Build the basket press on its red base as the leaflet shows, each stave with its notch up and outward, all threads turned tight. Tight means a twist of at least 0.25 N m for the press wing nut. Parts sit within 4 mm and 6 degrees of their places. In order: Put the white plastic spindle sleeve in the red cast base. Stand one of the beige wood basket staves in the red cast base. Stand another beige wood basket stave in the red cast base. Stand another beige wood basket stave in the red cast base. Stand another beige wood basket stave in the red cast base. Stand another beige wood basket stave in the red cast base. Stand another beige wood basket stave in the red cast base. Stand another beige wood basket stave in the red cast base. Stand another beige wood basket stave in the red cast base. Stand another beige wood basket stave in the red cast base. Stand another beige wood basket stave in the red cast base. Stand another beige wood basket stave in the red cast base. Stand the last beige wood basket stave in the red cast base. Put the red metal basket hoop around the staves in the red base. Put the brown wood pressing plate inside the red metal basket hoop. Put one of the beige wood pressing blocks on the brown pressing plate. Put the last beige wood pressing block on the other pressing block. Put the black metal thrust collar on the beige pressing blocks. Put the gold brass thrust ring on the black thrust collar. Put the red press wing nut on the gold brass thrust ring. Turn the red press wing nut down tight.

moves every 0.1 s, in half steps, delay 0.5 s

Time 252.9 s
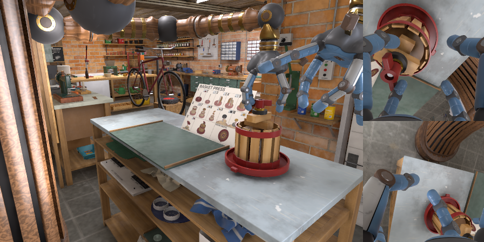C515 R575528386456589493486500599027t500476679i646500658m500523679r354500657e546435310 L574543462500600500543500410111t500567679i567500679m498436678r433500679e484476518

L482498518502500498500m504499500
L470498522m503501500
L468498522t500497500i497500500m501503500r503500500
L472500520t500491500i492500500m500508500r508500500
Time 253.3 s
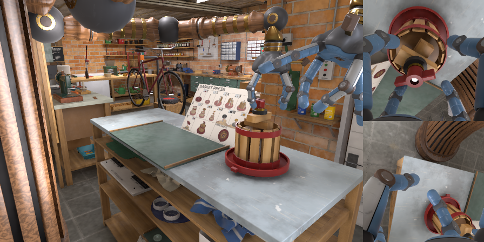C515 R576528385455589493486500599027t500476679i646500658m500523679r354500657e546435310 L582544470499600499546500411116t500567679i567500679m496431679r433500679e486475514

L478500512t500488500i488500500m499512500r512500500
L488500504t500487500i488500500m499512500r512500500
L494498500t500487500i488500500m500513500r512500500
Lt500487500i487500500m500513500r513500500
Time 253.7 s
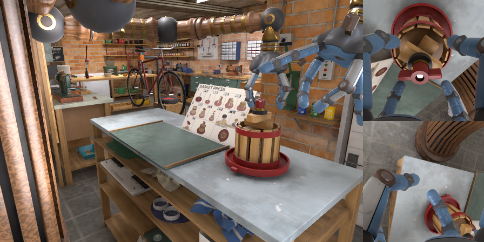C515 R575528386456589493486501599027t500476679i646500658m500523679r354500657e546435310 L577544474500600500546500411116t500567679i567500679m501431679r433500679e483475521

Lt500488500i487500500m500513500r513500500
Lt500494500i493500500m500512500r506500500
Lt500496500i494500500m500506500r506500500
Lt500497499i497500499m500503499r503500499
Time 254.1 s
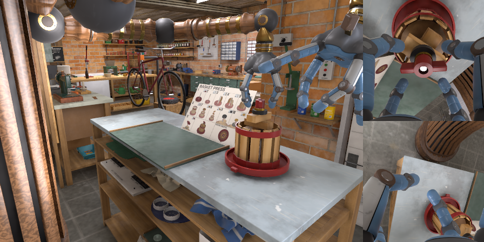C515 R576528385455589493486500599027t500476679i646500658m500523679r354500657e546435310 L575544475500600500546500411084t500550679i552500679m500446679r448500679e481476523

L496498502500492500500t500497500i497500500m500503500r503500500
L496500502500486498500t500494500i494500500m500506500r506500500
Li495500500m500505500r505500500
L494498500500498500500t500495500i495500500m500506500r505500500
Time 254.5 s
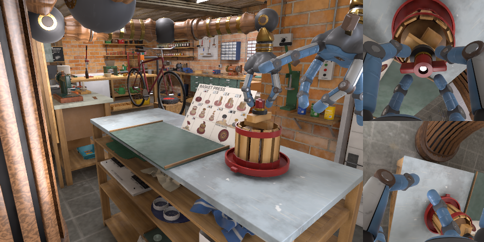C515 R575528386456589493486501599027t500476679i646500658m500523679r354500657e546435310 L575544476500600500546500411063t500541679i542500679m500458679r458500679e481476523

Lt500494500i494500500m500506500r506500500
Li495500500m500506500
Lt500495500i495500500m500506500r505500500
Lt500494500i494500500m500506500r506500500
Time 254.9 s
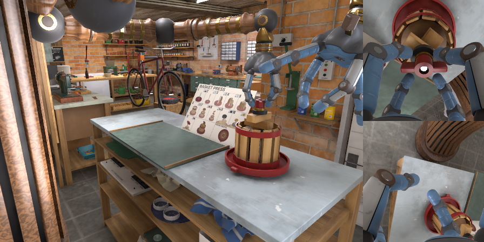C515 R575528385455589493486501599027t500476679i646500658m500523679r354500657e546435310 L575544476500600500552500414053t500535679i538500679m500463679r462500679e481476524

Lt500494500i495500500m500506500r506500500
Lt500494500i494500500m500506500r506500500
L496498502t500500499i494500499m500507499r506500499
Li494500500m500507500r506500500
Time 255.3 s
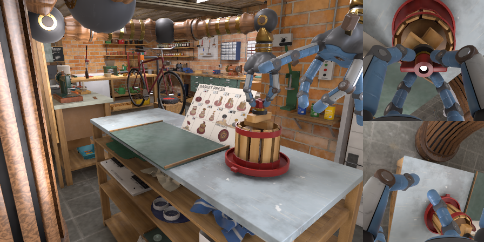C515 R575528385456589493486501599027t500476679i646500658m500523679r354500657e546435310 L575544476500600500552500414041t500529679i532500679m500469679r468500679e481476524

Li499500500m500501499r506500500
Lt500491497i493500496m500507496r507500496
Lt500485494i485499491m500514491r514500491
L498500500500502500500t500484493i481499489m500518490r517500489
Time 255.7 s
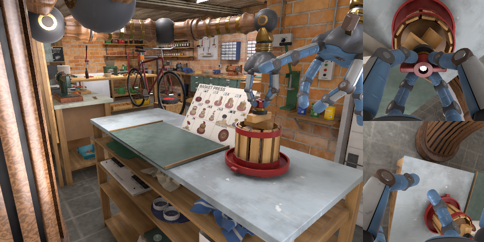C515 R575528385455589493486500599027t500476679i646500658m500523679r354500657e546435310 L575544476500600500552500414031t500525680i526500679m500475680r474500679e481476524

L496498500500520500500t500487494i484500492m500515492r515501492
L496496502500540500500t500486493i483501491m501518491r517502491
L496498502500564500500r517501491
L496498500500584498500t500485493i481502490m503520490r519500490
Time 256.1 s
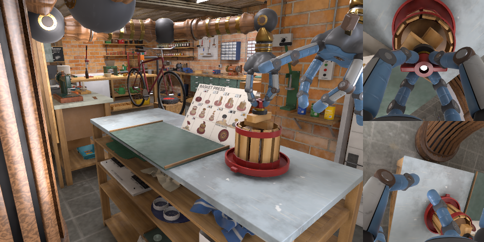C515 R575528386456589493486501599027t500476679i646500658m500523679r354500657e546435310 L575544476500600500552500414029t500525679i525500679m500477679r476500679e481476524

L494496500500592498500t500484492m503520489r520500489
L494498500500594500500i480503489
L496498500500594500500e508506488
L496498500500594500500
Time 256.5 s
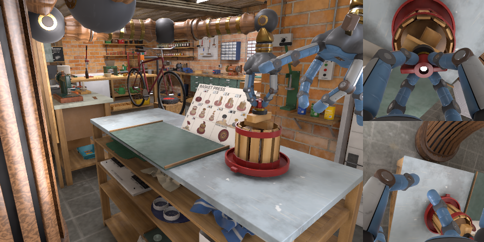C515 R576528385455589493486501599027t500476679i646500658m500523679r354500657e546435310 L575544476500600500524500403028t500525679i524499678m498477679r476500678e481476524

L494496500502594500500
L494496500502588500500
L494496500500566500500i480506489m505520489r519498489
L494496502500540500500
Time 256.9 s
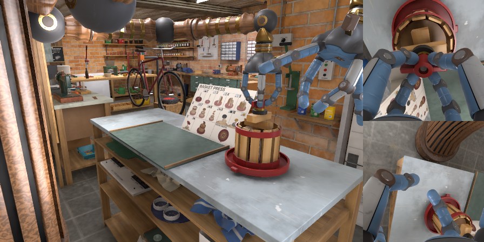C515 R576528385456589493486501599027t500476679i646500658m500523679r354500657e546435310 L575544476500600499447500415027t500524679i524499678m499477678r477501678e481475524

L494496504500520500500i484507491m510520489r521496489
hold
Li485506492r521494489
hold
